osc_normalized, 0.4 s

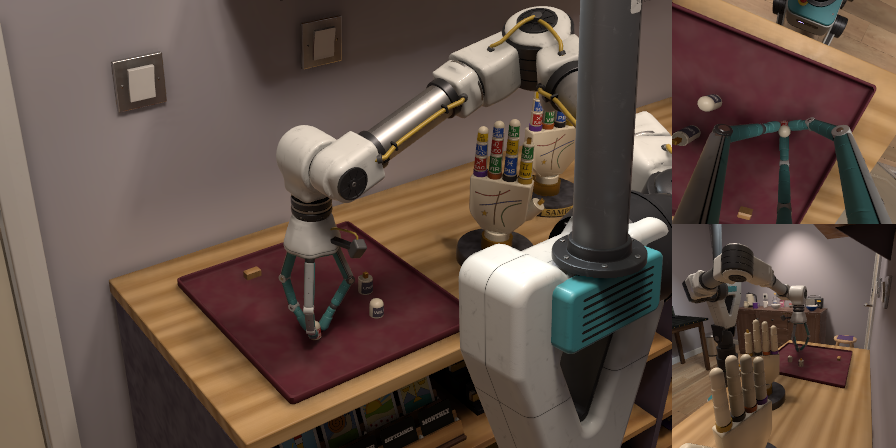R 509 0 30, 0 0 -100, 20 98 0, 12, tips 0 -12 198, 11 6 198, -10 7 199. Base. Camera -454 647 873, 71 -51 -49, -58 -81 -1

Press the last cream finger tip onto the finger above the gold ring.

[-0.003, -0.327, 0.362, 0.003, 0.000, -0.200, 0.90, 0.000, 0.000, 0.000, 0.000, 0.000, 0.000, 0.000, 0.000, 0.000, 0.000, 0.000, 0.000]
